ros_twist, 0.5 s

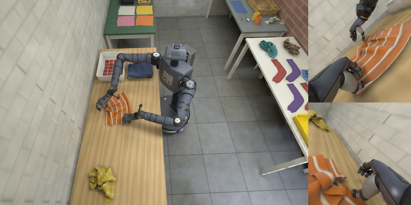R 733 -232 54, 43 4 -90, 90 8 43, 50, tips 15 13 125, 21 78 125, 4 79 125, -13 79 122, -27 81 109. L 615 -3 20, 16 -18 -97, -64 73 -24, 16, tips 15 -31 124, 21 -62 125, 4 -62 125, -12 -63 122, -28 -65 109. Base. Camera 862 692 1423, -34 -41 -85, -76 65 -1

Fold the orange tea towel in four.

right_twist: {linear: {x: -0.028, y: -0.063, z: 0.025}, angular: {x: -0.03, y: 0.42, z: -0.07}}
right_gripper: {position: 0.046}
right_thumb: {thumb_x: 0.000, thumb_y: 0.009, thumb_z: 0.000}
right_index: {index_x: 0.000, index_y: 0.001, index_z: 0.000}
right_middle: {middle_x: 0.000, middle_y: -0.005, middle_z: 0.000}
right_ring: {ring_x: 0.000, ring_y: -0.001, ring_z: 0.000}
right_little: {little_x: 0.001, little_y: 0.000, little_z: 0.000}
left_twist: {linear: {x: 0.000, y: 0.000, z: 0.000}, angular: {x: 0.00, y: 0.00, z: 0.00}}
left_gripper: {position: 0.018}
left_thumb: {thumb_x: 0.002, thumb_y: 0.002, thumb_z: 0.000}
left_index: {index_x: 0.000, index_y: 0.000, index_z: 0.000}
left_middle: {middle_x: 0.000, middle_y: 0.000, middle_z: 0.000}
left_ring: {ring_x: 0.000, ring_y: 0.000, ring_z: 0.000}
left_little: {little_x: 0.000, little_y: 0.000, little_z: 0.000}
cmd_vel: {linear: {x: 0.000, y: 0.000}, angular: {z: 0.000}}
